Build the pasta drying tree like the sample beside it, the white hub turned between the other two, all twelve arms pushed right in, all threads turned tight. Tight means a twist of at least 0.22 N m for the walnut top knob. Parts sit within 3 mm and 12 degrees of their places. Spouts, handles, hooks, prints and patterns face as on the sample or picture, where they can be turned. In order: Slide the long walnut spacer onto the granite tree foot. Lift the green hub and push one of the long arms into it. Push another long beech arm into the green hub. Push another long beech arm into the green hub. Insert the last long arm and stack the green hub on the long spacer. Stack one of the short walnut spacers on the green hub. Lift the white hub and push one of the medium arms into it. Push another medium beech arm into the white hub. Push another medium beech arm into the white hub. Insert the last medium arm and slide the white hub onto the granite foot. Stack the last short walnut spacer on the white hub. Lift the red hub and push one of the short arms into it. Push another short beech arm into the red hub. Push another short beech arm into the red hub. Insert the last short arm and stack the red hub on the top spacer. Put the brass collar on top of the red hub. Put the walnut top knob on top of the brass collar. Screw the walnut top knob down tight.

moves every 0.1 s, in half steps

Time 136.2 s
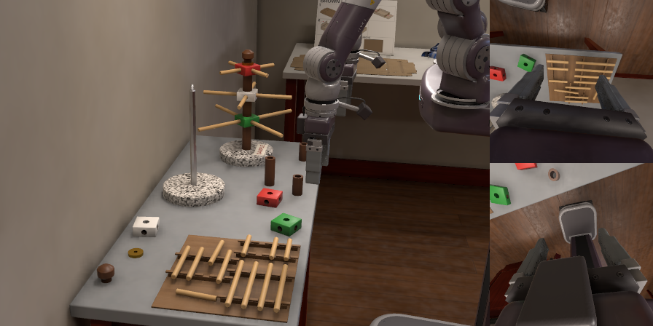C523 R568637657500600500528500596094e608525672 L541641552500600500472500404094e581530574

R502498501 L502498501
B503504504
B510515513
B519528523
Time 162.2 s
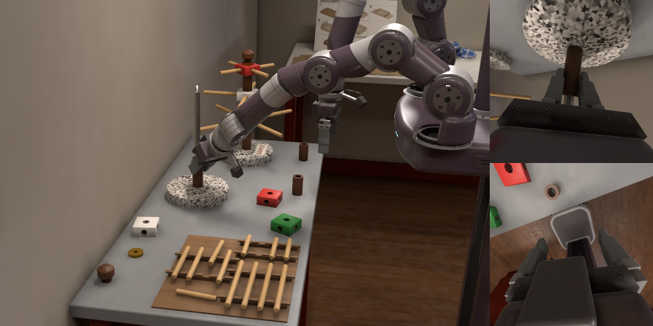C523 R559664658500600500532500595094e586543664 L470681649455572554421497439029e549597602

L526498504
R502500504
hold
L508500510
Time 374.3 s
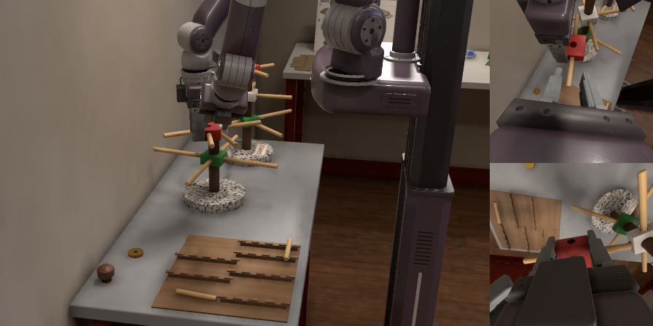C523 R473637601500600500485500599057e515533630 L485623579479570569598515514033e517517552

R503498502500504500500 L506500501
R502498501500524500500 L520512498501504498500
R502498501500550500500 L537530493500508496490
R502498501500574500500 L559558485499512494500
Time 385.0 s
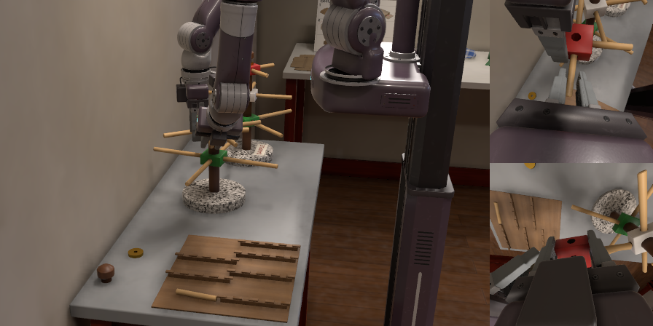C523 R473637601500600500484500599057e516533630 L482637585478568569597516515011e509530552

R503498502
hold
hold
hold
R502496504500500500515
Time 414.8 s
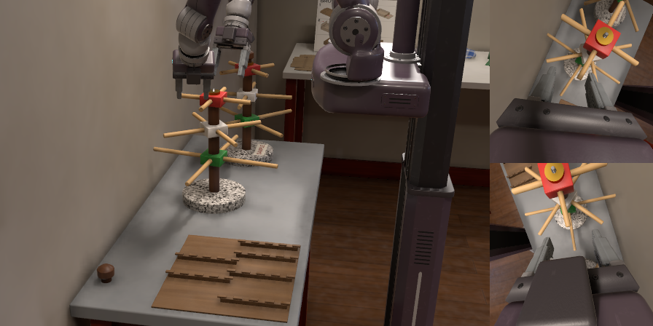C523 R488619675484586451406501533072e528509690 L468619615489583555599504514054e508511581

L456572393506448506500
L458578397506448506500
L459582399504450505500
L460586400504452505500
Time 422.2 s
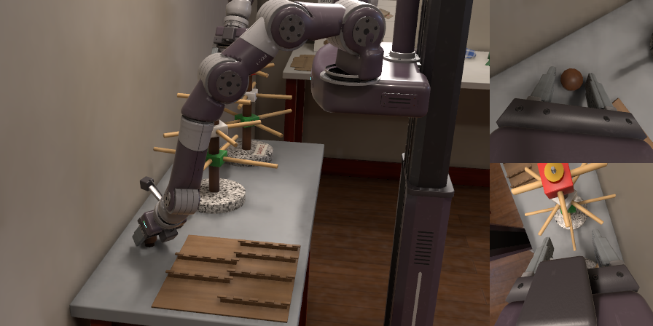C523 R488619675484586452406501533072e528509690 L445696580458571556580500560054e491590555

L516474482500502500500
L521460473498510503500
L525456471492522505500
L518466485484546511500
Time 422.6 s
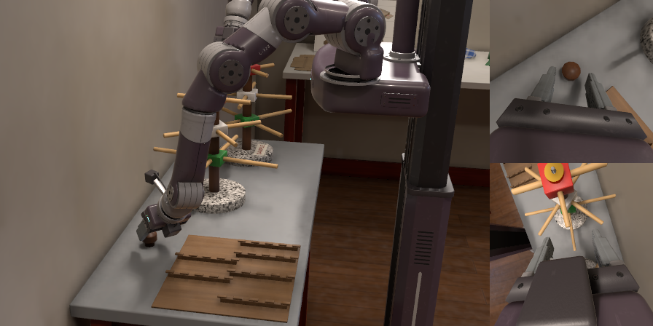C523 R488619675484586452406501533072e528509690 L449689575461572557584504554054e492582550

L508480503475570518500
L501490510470582519500
L500492512467586519500
L500494512469588521500
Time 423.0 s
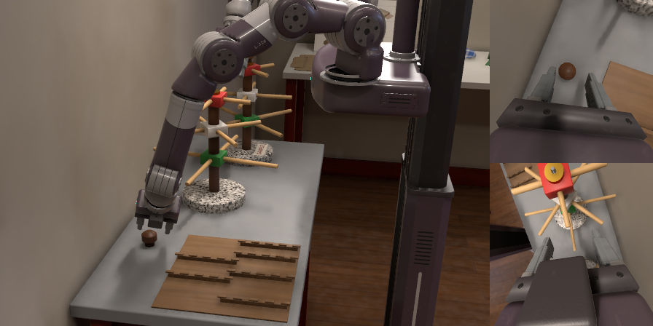C523 R488619675484586452406501533072e528509690 L449687576483580557597522497054e488578553

L498494511469590521500
L499494509467590519500
L497492508467588522500
L495492509467586522500
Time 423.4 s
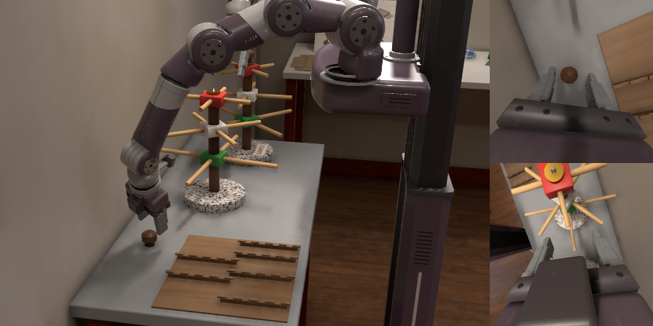C523 R488619675484586452406501533072e528509690 L448686578503591540569527433054e484575562

L495494509467586519500
L491492506467588519500
L492494505469586521500
L492500505471580520500
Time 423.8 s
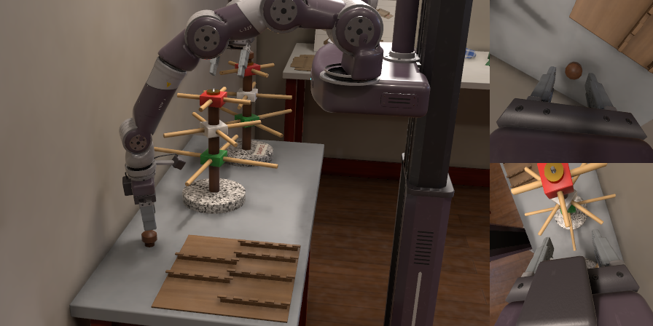C523 R488619675484586452406501533072e528509690 L446685579506599514508513401054e482570574

L492506505473568516500
L493514503482542510500
L499518502492518505500
L503512499
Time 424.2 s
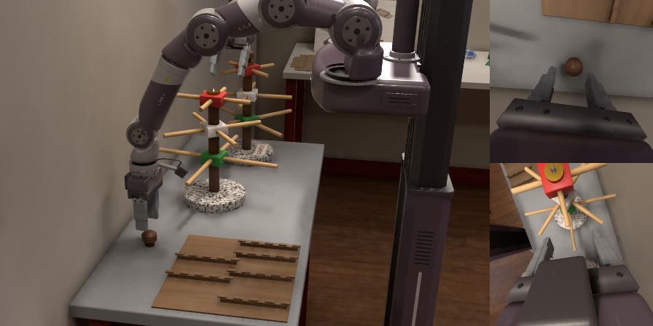C523 R488619675484586452406501533072e528509690 L445687580500600500474500403054e483572580

hold
L501498498500500500500
L503498499
L503500499
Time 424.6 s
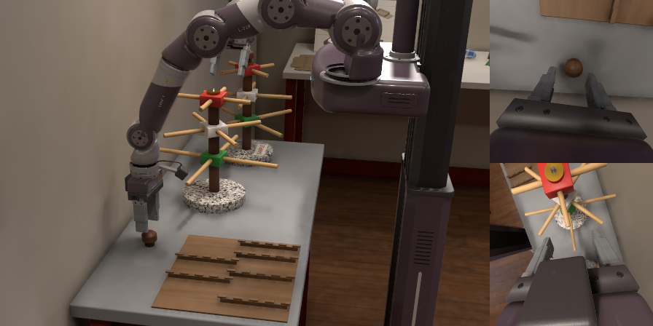C523 R488619675484586452406501533072e528509690 L445688580500600499473499404054e483572580

L501510498
L502522497
L503536495
L503544495
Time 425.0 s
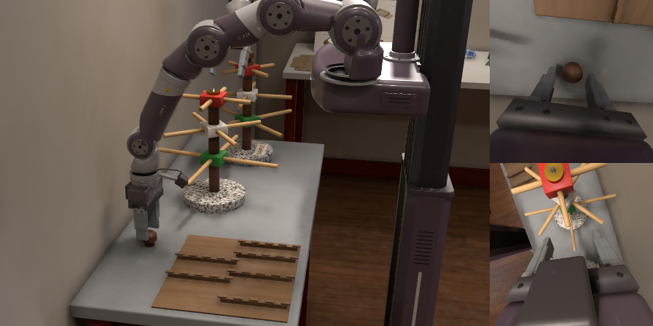C523 R488619675484586452406501533072e528509690 L445694579500600499473499404054e483577579

L504536498
L503520499
hold
L503500499
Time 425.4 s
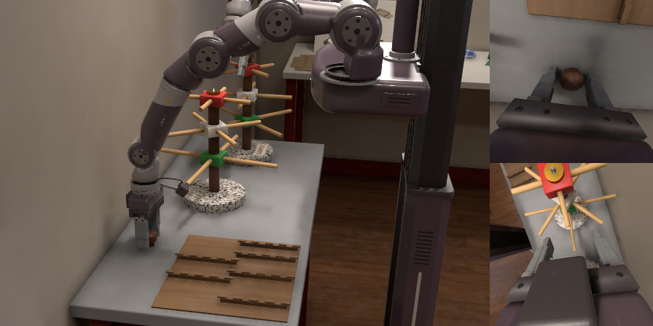C523 R488619675484586452406501533072e528509690 L445699579500600499473499404054e483583579

L503500499499500502500
L503500499499500502460
L502498501500500500460
L500496500500500500460
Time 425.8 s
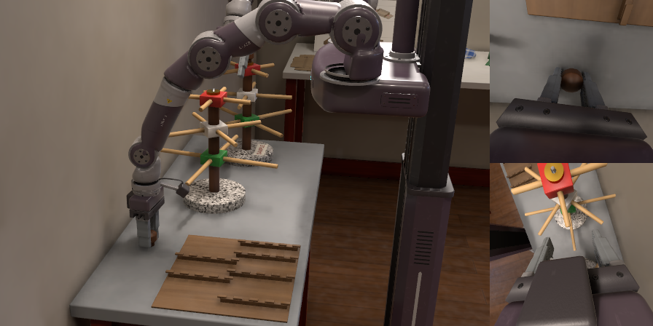C523 R488619675484586452406501533072e528509690 L445699579500600499473499404036e484583579

L500498500500500500490
L503498499500500500490
L503498499502500501490
hold
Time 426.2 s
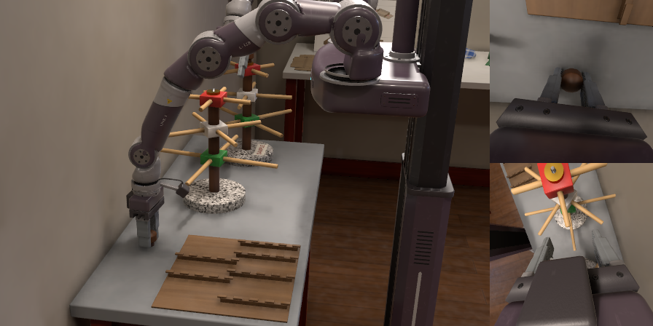C523 R488619675484586452406501533072e528509690 L445699579500600500473499404036e484583579

L502498501500500500500
hold
hold
hold
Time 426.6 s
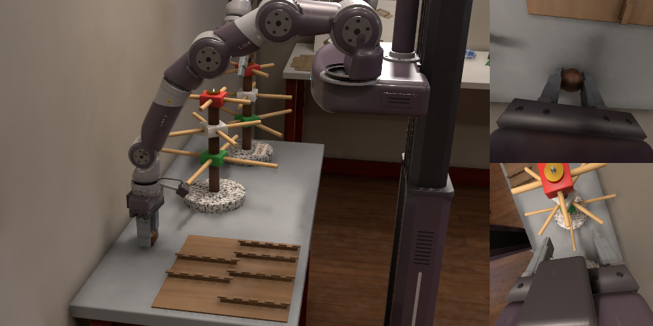C523 R488619675484586452406501533072e528509690 L445699579500600499473499404036e484583579

R500496481496496502500 L501486498
R497494463493492503460 L503470499
R495494455491490504460 L503448502500496500500
R496494457491492504476 L506428509500490500500
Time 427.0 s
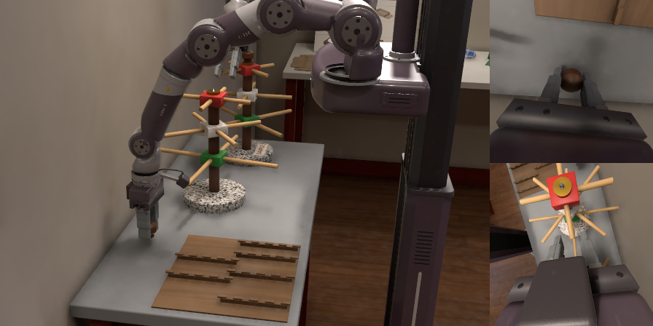C523 R487618668485583446404500527031e527509688 L445691580499600499475499403036e483577579

R499496476493496503500 L516410524500472500500
L524398541501456498500
L531390552501444498500
R502498501 L535386554501440498500
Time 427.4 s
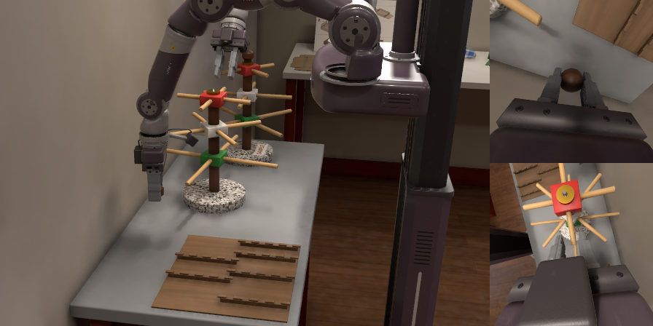C523 R486618666485582445403500526028e526510687 L450669588498600499509499400036e485554585

L535386554501438498500
L534386556501438498500
L534388556502438497500
L535386557502436497500
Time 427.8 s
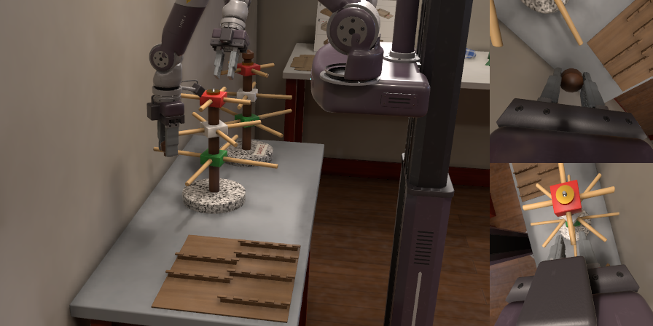C523 R486618666485582445404500526028e526510687 L457645600499600499552500415036e494532592

L537388558501434498500
L538390561501432498500
L540392565501428498500
L542396568501424498500
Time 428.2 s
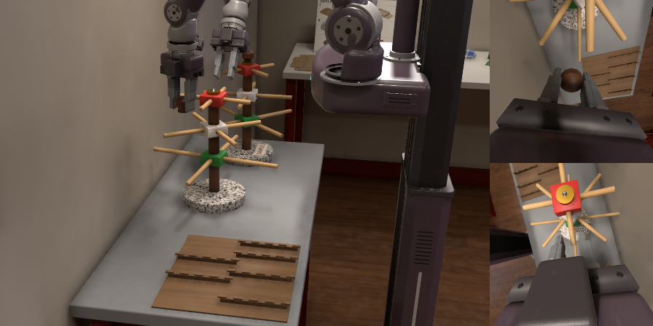C523 R486618666485582445404500526028e526510687 L465622614499600499588501452036e508515597

L545406572501420498500
L546418578501414498500
L550442583501408498500
L550470583503408499500
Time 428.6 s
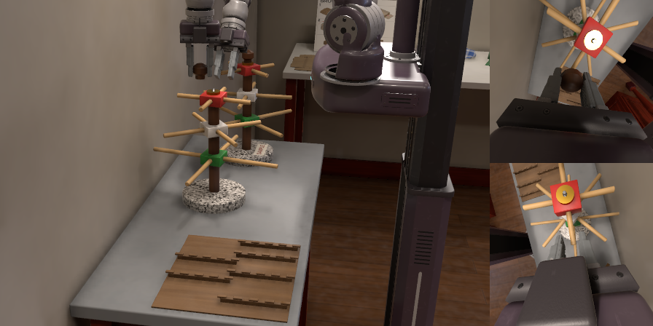C523 R486618666485582445404500526028e526510687 L474607630499600498599501514036e520506601

L546504578503414499500
L540530569501426498500
L527538545500452500500
L512530522502476501500
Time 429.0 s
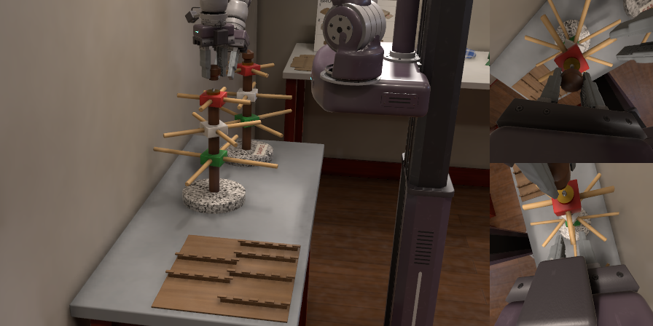C523 R486618666485582445404500526028e526510687 L481613643500600498583501556036e521509609

L506516506
hold
hold
hold
hold
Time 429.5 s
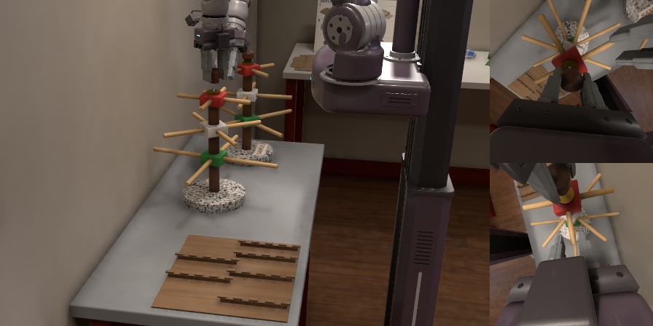C523 R486618666485582445404500526028e526510687 L481614643500600499582501558036e521510610

hold
L502500497
L503500495
hold
hold
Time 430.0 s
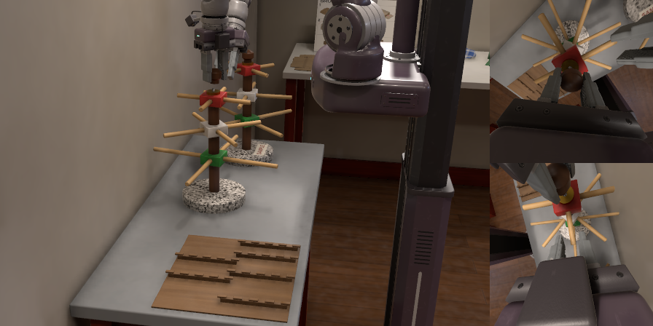C523 R486618666485582445404500526028e526510687 L481615643500600499582501558036e521510610

L501498498
hold
L501500498
L499506497
L498512496
L498518496
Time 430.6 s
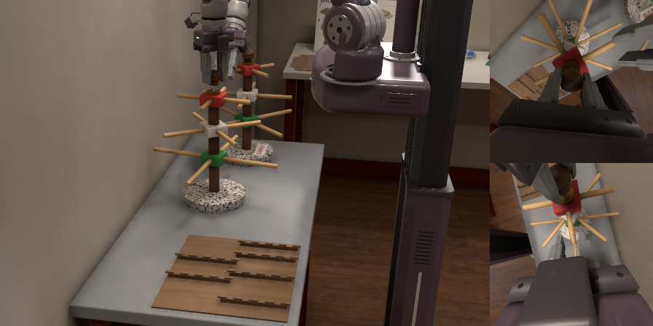C523 R486618666485582445404500526028e526510687 L481616643500600499582501558036e520511611

L498518499503498499500
L500512500
L501504498
hold
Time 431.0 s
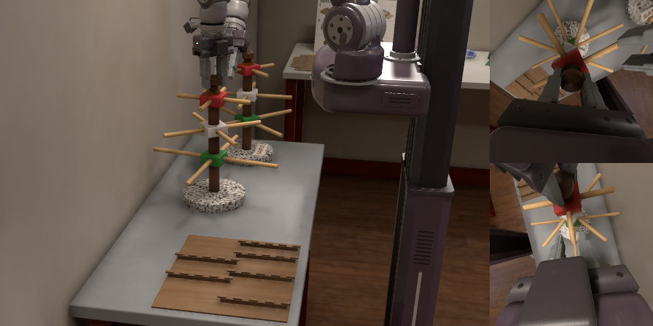C523 R486618666485582445404500526028e526510687 L481619643500600500581500558036e519513611

hold
L501502498499544502500
L501502498499588502500
L501502498500604500500
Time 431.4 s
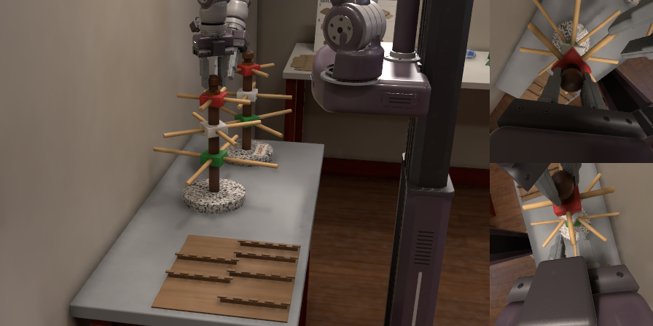C523 R486618666485582445404500526028e526510687 L480619643500600500595500530036e519513611

R503498499 L501502498500606500500
L501502498502606501500
L501502498502606501500
L503502499500606500500
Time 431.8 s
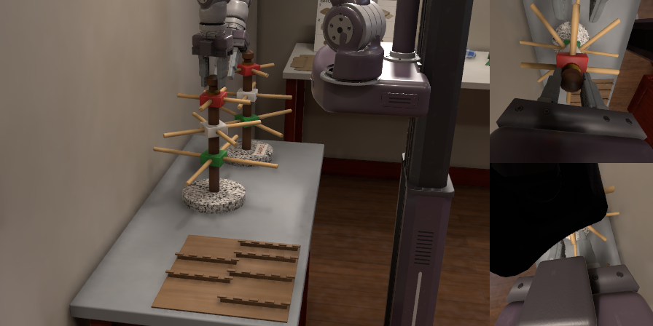C523 R486618666485582445404500526028e526510687 L480619643500600500589500454036e519513611

L503502499499600502500
L503498499502562501500
L503494499502524501500
hold
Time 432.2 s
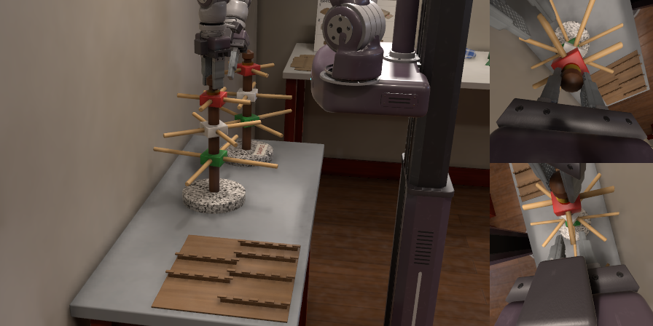C523 R486618666485582445404500526028e526510687 L480619643500600499558499419036e519513611

hold
R503502495 L503496499500546500504
R503510492 L501500498500594500500
R500518488 L501500498502612501500
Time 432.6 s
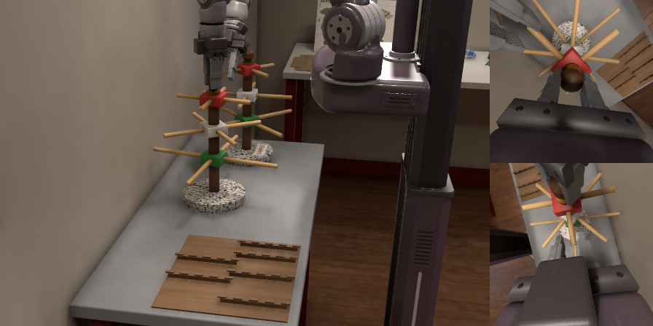C523 R486619665485582445404500526028e525511687 L480619643500600499528499404036e519513611

R498524487 L503500499500614500500
R497528486502498501500 L503500499500614500500
R499528486 L503500499500614500500
R500520488 L503500499500614500500
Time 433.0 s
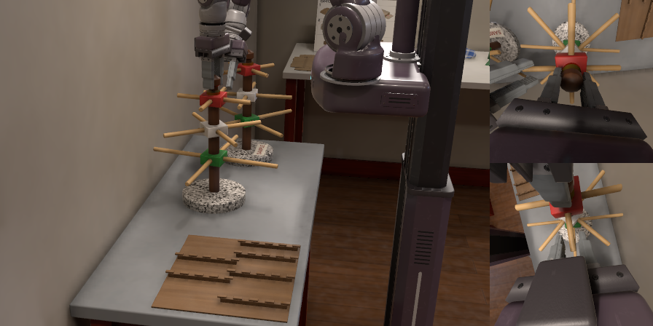C523 R485625663486582445403500525028e521515686 L480619643500600499446499416036e519513612

R500512493500500500472 L503500499500614500500
R500506496 L503500499500614500500
L504500498500614500500
L504500498500614500500
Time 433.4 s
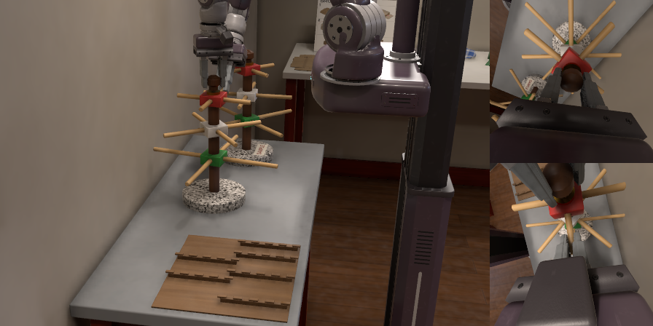C523 R485627662486582444403500525011e520516686 L480619643499600500401499485036e519513612

L504500498500612500500
L504500498500612500500
L504500498500614500500
R504500498502504501500 L504500498500614500500
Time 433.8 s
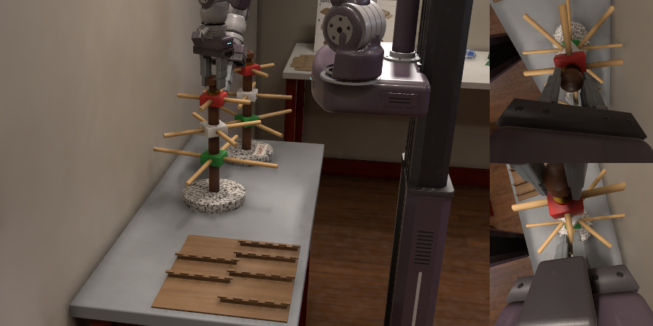C523 R485627662486582444403500525011e520517686 L481619643500600500423500564036e519513611

R507500497502506501500 L504500498500614500500
R507500497501506498500 L502500497500614500500
R507500497501506498500 L502500497500614500500
L502500497500614500500
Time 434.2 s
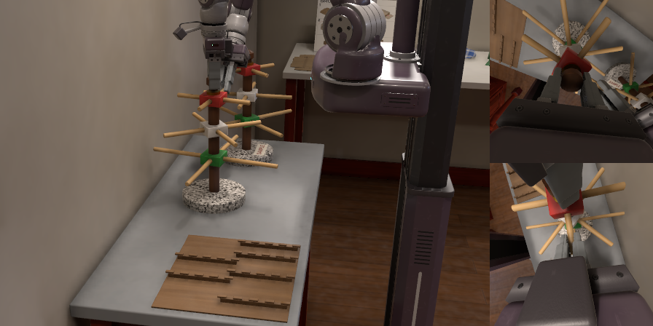C523 R486627662483582445405500530011e521516686 L481619643500600500498500600036e519513611

L502500497500598500510
L502500497500516500500
R504500498 L501500498500430500500
L502498501500388500500
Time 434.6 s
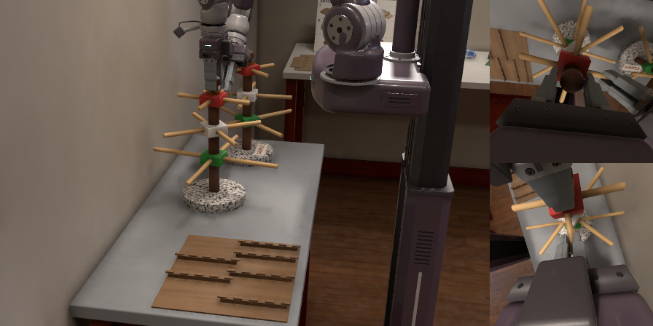C523 R486627662482582445405500530011e521516686 L481620643500600500513500599046e519513611

L502498501500380500500
L501498498500380500500
L501498498500380500500
L501498498500380500500
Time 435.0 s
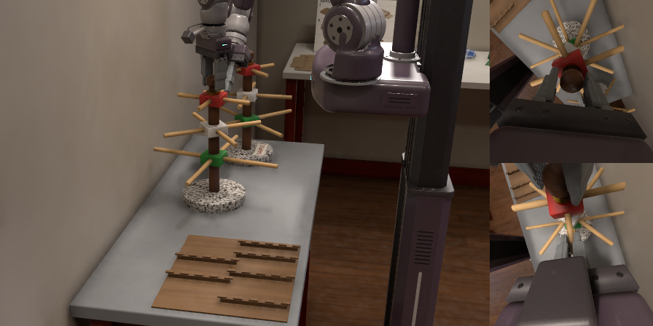C523 R486627662482582445405500530011e521516686 L481619643500600500431500572046e519513611

L500498500500380500500
L500498500500380500500
L501498498500380500500
L501498498500380500500
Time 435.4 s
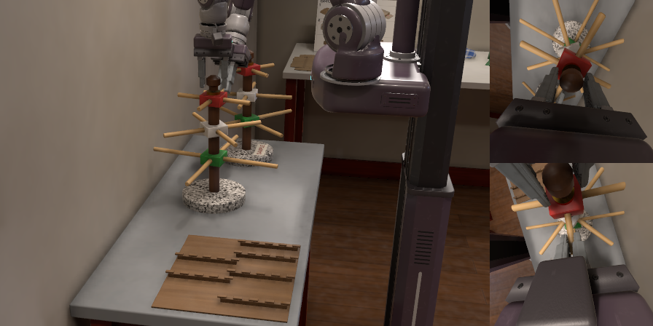C523 R486627662482582445405500530011e521516686 L480619643500600500400500491046e519513612

L501498498500382500500
L502500497500382500500
L502500497500380500500
L502498497500380500500
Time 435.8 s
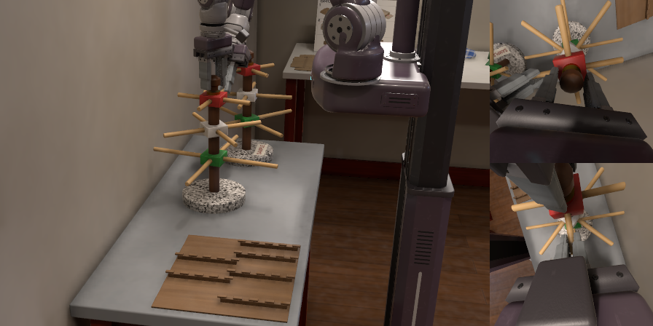C523 R486627662482582445405500530011e521516686 L480620643500600499445499417046e519513612

L501498498500380500500
L500498496500380500500
L502498497500382500500
L502498497500382500500
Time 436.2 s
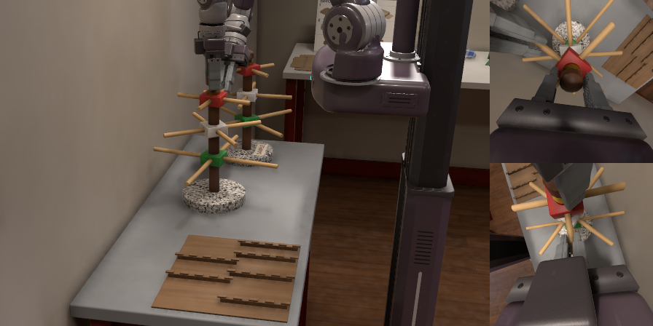C523 R486627662482582445405500530011e521516686 L480619643500600499520499402046e519513612

L502498497502380501500
L502500497502380501500
L504500498500380500500
L504498498500380500500
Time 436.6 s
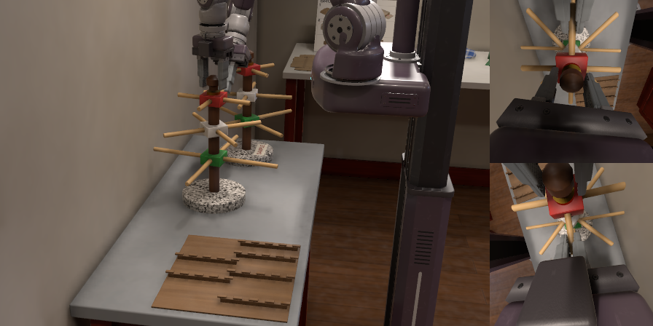C523 R486627662482582445405500530011e521516686 L480620643500600499593500464046e519513611

L504498498500380500500
L504498498500380500500
L503498499500398500485
L501498498500480500500
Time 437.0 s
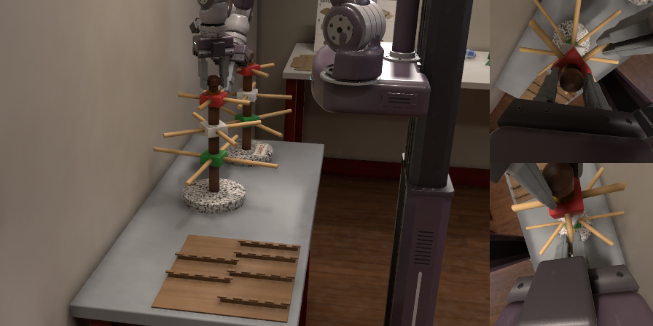C523 R486627662482582445405500530011e521516686 L481619643500600500589500546037e519513611

L501498498502568501500
L501498498502612501500
L501498498500620500492
L500498500499620502500
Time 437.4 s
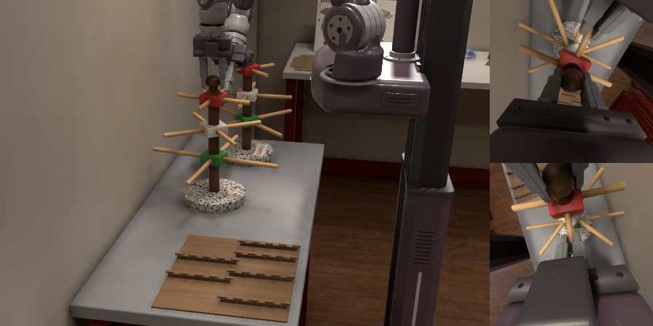C523 R486627662483582445405500530011e521516686 L480619642500600500598500482036e519513611

L500498500500620500500
L500498500500620500500
L502498501502620501500
L503498499500620500500
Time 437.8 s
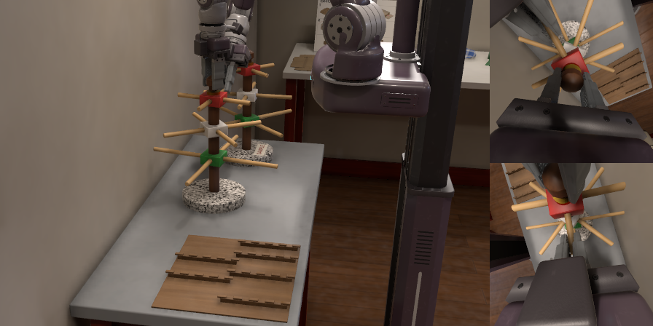C523 R486627662482582445405500530011e521516686 L480620643500600499547499412036e518513611

L503498499500620500500
L503498499501620498500
L503498499501620498500
L504498500500620500500
